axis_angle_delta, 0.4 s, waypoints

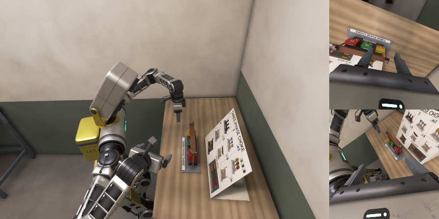R 245 -264 394, 38 72 -58, 83 -54 -13, 110. L 409 87 246, 0 -1 -100, 16 99 -1, 59. Base. Camera 251 -742 988, 8 77 -63, 98 -16 -8

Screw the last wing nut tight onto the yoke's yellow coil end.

done
